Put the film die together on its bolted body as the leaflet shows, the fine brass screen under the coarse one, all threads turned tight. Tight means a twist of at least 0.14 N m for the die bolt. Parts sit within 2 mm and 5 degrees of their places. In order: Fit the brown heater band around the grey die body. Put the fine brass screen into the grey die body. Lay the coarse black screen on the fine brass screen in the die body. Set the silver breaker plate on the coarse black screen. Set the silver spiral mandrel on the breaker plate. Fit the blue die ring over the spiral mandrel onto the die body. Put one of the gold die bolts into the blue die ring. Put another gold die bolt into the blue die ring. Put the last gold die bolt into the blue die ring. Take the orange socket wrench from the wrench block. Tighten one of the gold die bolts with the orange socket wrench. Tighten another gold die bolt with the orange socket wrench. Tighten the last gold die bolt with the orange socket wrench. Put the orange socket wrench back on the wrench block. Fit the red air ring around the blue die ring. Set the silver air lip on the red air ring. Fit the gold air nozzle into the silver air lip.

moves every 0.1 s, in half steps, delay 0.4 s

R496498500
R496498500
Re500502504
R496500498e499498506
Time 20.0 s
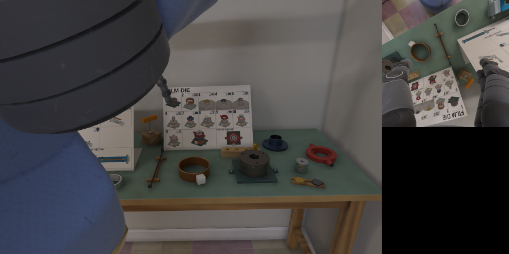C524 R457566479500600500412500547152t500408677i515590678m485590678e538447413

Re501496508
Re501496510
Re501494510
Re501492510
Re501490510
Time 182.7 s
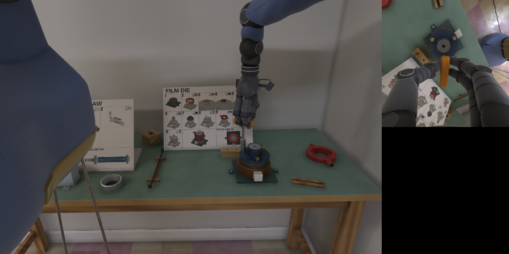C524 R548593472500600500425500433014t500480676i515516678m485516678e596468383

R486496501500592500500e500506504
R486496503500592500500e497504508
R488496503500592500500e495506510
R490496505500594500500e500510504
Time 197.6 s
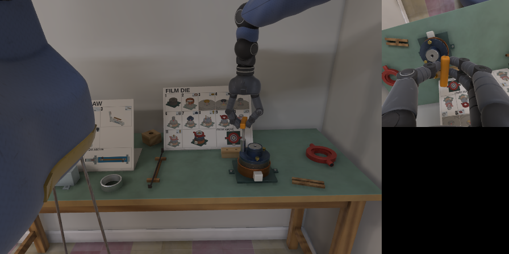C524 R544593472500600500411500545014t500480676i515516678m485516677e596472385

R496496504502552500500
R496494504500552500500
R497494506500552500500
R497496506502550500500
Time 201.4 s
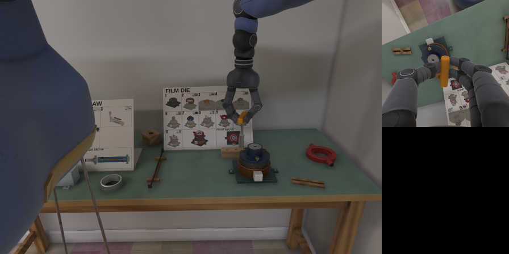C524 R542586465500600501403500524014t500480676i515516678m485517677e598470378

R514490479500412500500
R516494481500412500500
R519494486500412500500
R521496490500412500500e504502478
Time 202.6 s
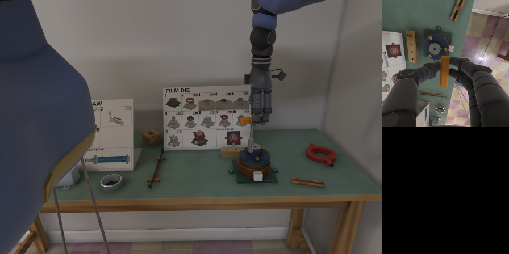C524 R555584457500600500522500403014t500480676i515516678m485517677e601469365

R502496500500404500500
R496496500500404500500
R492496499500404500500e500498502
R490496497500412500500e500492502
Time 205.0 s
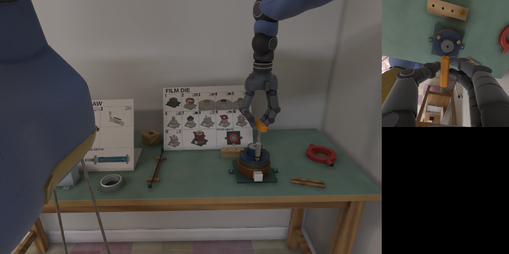C524 R556589461500600500599500515014t500480676i515516678m485517677e600468369

R496506498
hold
hold
hold
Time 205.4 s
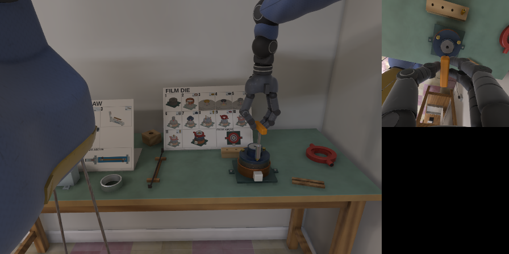C524 R556591461500600500599500515014t500480676i515516678m485517677e600469369

R502496496500540498500
R508496497500582498500e500504496
R508496495500596500500e501502494
R509496493500596500500
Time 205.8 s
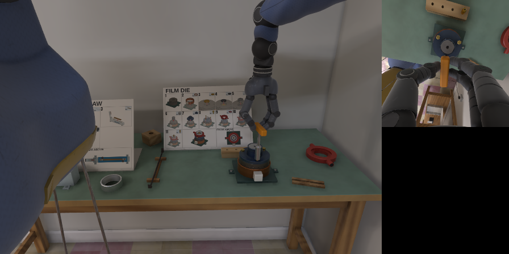C524 R556592461500600500599500515014t500480676i515516678m485517677e600469369

R507496491500594498500
R503496488500594498500
R501496488500594500500e501504488
R501496488500596500500e503500486
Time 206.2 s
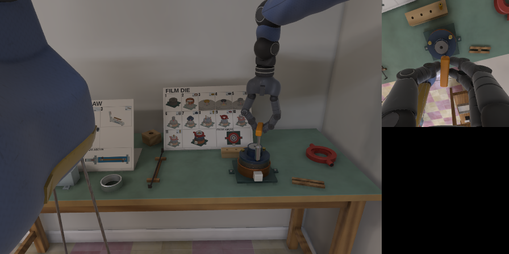C524 R559592460500600500587500450014t500480676i515516678m485517677e601470367

R499496486500596498500
R497496486500596498500
R495496488500594500500
R493496487500592500500
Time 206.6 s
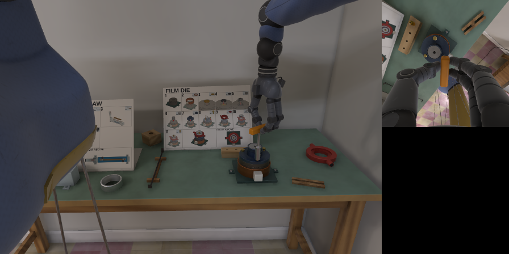C524 R560592458500600500532500405014t500480676i515516678m485517677e601471365

R491496487500590500500
R489496491500590500500e501500494
R489496491500592500500
R487496493500592500500
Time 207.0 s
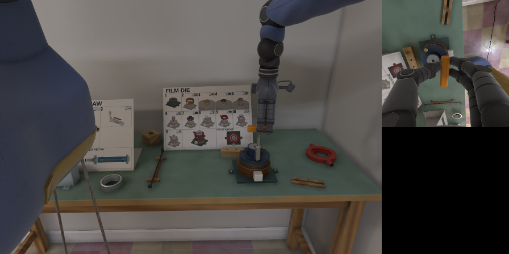C524 R560592455500600500462500407014t500480676i515516678m485517677e602473362

R487496493500592500500
R486496497500592500500
R486498499500592500500
R486496503500592500500
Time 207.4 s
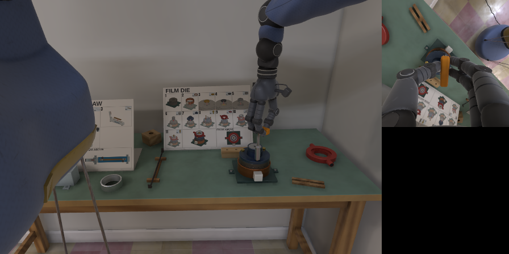C524 R558592454500600500412500453014t500480676i515516678m485517677e602473361

R486496503500592500500
R488496505500592500500
R490496505500592500500
R489496507500592498500
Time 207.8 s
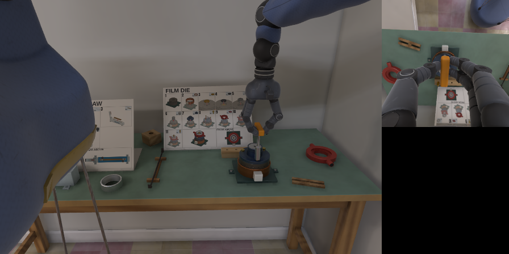C524 R555592454500600500402500521014t500480676i515516678m485517677e602475362

R491496507500592498500
R493496509502594500500
R495496510502596500500
R499496510500596498500
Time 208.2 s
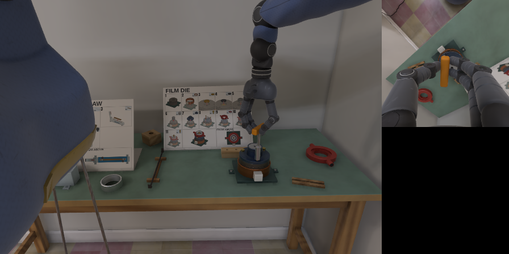C524 R553592455500600500439500579014t500480676i515516678m485517677e601477364

R501496510500596498500
R501496510500596500500
R503496508502594500500
R503494506500582498500
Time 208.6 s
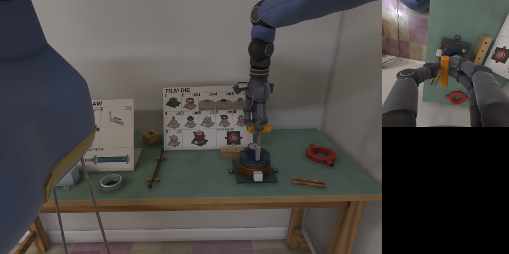C524 R553592458500600500506500600014t500480676i515516678m485517677e601478366

R502490502500548498500
R498486500e501460508
R496482500e501454506
R496478498500488500500e502468502
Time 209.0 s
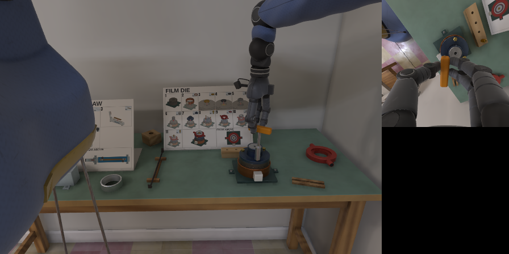C524 R554592460500600500563500577014t500480676i515516678m485517677e601480367

R493484491500452500500
R491492489500418500500
R493498487500404500500
R493498487498404500500e502498496
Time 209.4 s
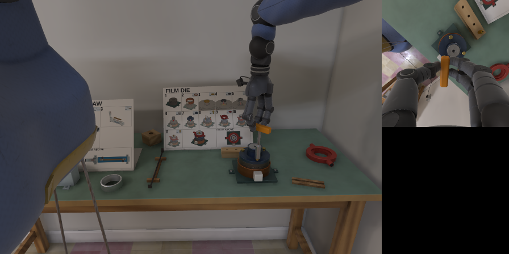C524 R554590460500600500571500571014t500480676i515517678m485517677e601474368

R493496487498406500500e502494496
R495494488500406500500e503496490
R499496486500408500500e505500484
R501498484500408500500e503500484
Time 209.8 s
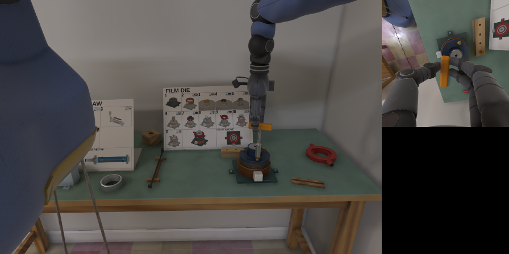C524 R553590458500600500512500599014t500480676i515517678m485517677e601474367

R503496488500408500500e503500486
R505494490500408500500e501500488
R507496491498408500500e503500490
R507496493498408500500e503500492
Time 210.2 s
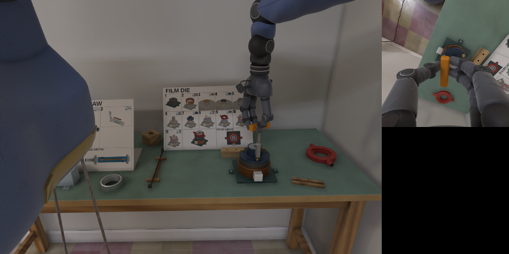C524 R553590455500600500444500583014t500480676i515517678m485517677e601473364

R508494495500408500500e501500490
R508496497500408500500e503500490
R508496497500408500500e501500494
R508496499500406500500e503500492
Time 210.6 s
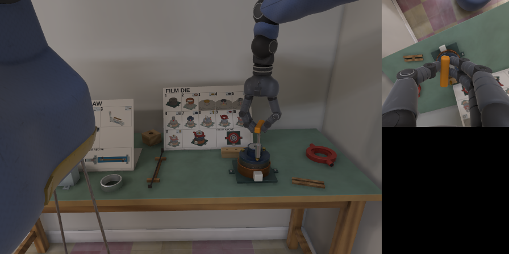C524 R555590454500600500404500527014t500480676i515517678m485517677e602473362

R508496501500406500500e503498494
R508496505500408500500e502498498
R507496507500410500500e500498502
R505496508500408500500t500524489i500481492m500482493e502500502
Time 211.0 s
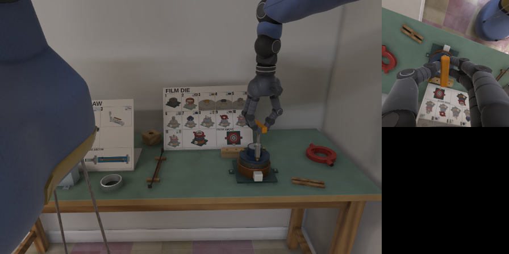C524 R558589453500600500409500458014t500480676i515517678m485517677e602472361

R503494510500408500500e499500506
R501496508500408500500e499494508
R497496510502406500500
R495496510502404500500
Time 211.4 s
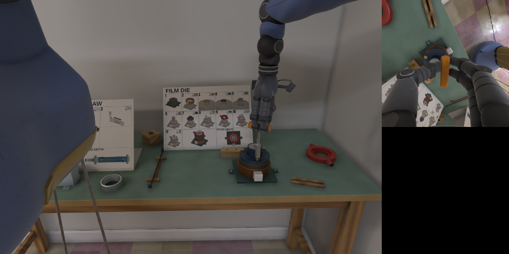C524 R560590455500600500450500414014t500480676i515517678m485517677e602472361

R495496510500404500500
R493494509500404500500e497496512
R491496509500404500500e497494514
R489496507500404500500e497494514
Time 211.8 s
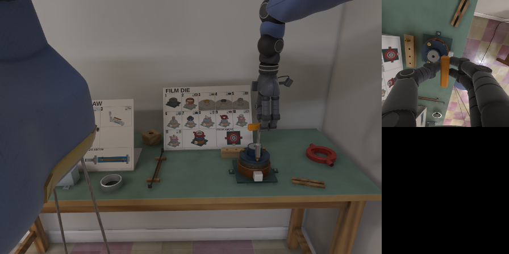C524 R560590457500600500518500402014t500480676i515516678m485517678e601471363

R488496505500406502500
R490498501500434502500
R494498499500472500500
hold
